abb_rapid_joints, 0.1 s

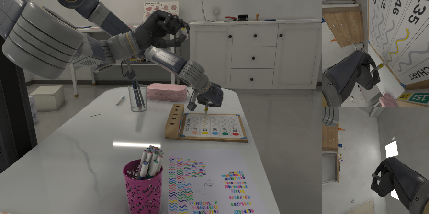R joints 32 66 -120 113 -57 -85 52, 510 -47 352, 96 -29 -4, 25 74 62, 1, tips 17 34 107, 19 55 108, 6 45 62, -10 43 56, -22 42 51. L joints 23 50 -84 57 2 -85 28, 563 295 47, -25 77 -59, -96 -11 27, 1, tips 17 -34 107, 19 -56 108, 6 -45 63, -10 -43 56, -22 -42 51. Torso joints 379. Base. Camera 553 -769 404, -16 93 -33, 99 15 -3
T_ROB_R: MoveAbsJ [32.1,66.3,-119.6,113.2,-57.2,-85.0,51.5], vmax, fine, tool0;
T_ROB_R: g_MoveTo 1.1;
T_ROB_R: Set_thumb [16.7,33.9,106.7];
T_ROB_R: Set_index [18.6,55.1,108.3];
T_ROB_R: Set_middle [6.4,44.8,62.2];
T_ROB_R: Set_ring [-10.0,42.6,56.1];
T_ROB_R: Set_little [-21.7,41.7,50.8];
T_ROB_L: MoveAbsJ [23.5,50.1,-83.8,56.6,1.9,-85.3,27.9], vmax, fine, tool0;
T_ROB_L: g_MoveTo 1.5;
T_ROB_L: Set_thumb [17.5,-33.8,106.6];
T_ROB_L: Set_index [18.6,-55.9,107.9];
T_ROB_L: Set_middle [6.4,-44.7,62.9];
T_ROB_L: Set_ring [-10.1,-43.0,55.7];
T_ROB_L: Set_little [-22.3,-42.0,51.1];
Set_torso [379.2];
Set_base [0.0,0.0,0.0];

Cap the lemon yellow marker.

T_ROB_R: g_MoveTo 0.0;
T_ROB_R: Set_thumb [18.7,39.9,103.7];
T_ROB_R: Set_index [20.1,48.1,104.2];
T_ROB_R: Set_ring [-10.5,42.4,56.7];
T_ROB_R: Set_little [-21.4,41.7,50.8];
T_ROB_L: MoveAbsJ [23.2,50.5,-83.4,56.4,2.2,-85.4,27.6], vmax, fine, tool0;
T_ROB_L: g_MoveTo 0.0;
T_ROB_L: Set_thumb [17.4,-39.8,104.0];
T_ROB_L: Set_index [19.6,-49.5,104.0];
T_ROB_L: Set_middle [6.4,-44.7,62.8];
T_ROB_L: Set_ring [-10.2,-43.3,56.2];
T_ROB_L: Set_little [-21.0,-41.8,51.4];
Set_base [-0.2,0.0,0.0];
